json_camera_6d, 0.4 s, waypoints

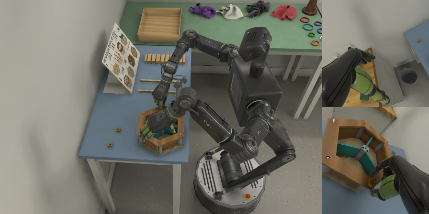R 11 -11 1674, 3 67 74, -58 62 -53, 15, tips 7 25 125, 24 66 126, 7 45 69, -10 42 62, -22 41 55. L -9 102 1144, 4 67 74, 100 -10 3, 96, tips 15 12 123, 21 -106 124, 4 -106 125, -13 -107 122, -28 -104 102. Base. Camera 2207, -3 -67 -75
{"right": {"position": [0.011, -0.011, 1.674], "rotation": [0.815, 0.412, -0.407, -0.579, 0.617, -0.533], "gripper": 0.015, "thumb": [0.007, 0.025, 0.125], "index": [0.024, 0.066, 0.126], "middle": [0.007, 0.045, 0.069], "ring": [-0.010, 0.042, 0.062], "little": [-0.022, 0.041, 0.055]}, "left": {"position": [-0.009, 0.102, 1.144], "rotation": [-0.090, -0.740, 0.667, 0.995, -0.096, 0.028], "gripper": 0.096, "thumb": [0.015, 0.012, 0.123], "index": [0.021, -0.106, 0.124], "middle": [0.004, -0.106, 0.125], "ring": [-0.013, -0.107, 0.122], "little": [-0.028, -0.104, 0.102]}, "base": [0.000, 0.000, 0.000]}

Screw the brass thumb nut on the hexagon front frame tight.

{"right": {"position": [0.010, -0.011, 1.674], "rotation": [0.815, 0.413, -0.407, -0.579, 0.617, -0.533], "gripper": 0.000, "thumb": [0.010, 0.044, 0.123], "index": [0.024, 0.047, 0.121], "middle": [0.007, 0.045, 0.069], "ring": [-0.010, 0.042, 0.062], "little": [-0.021, 0.041, 0.055]}, "left": {"position": [-0.009, 0.102, 1.144], "rotation": [-0.091, -0.741, 0.666, 0.995, -0.088, 0.038], "gripper": 0.096, "thumb": [0.015, 0.012, 0.123], "index": [0.021, -0.106, 0.124], "middle": [0.004, -0.106, 0.125], "ring": [-0.013, -0.107, 0.122], "little": [-0.028, -0.104, 0.102]}, "base": [0.001, 0.000, 0.000]}
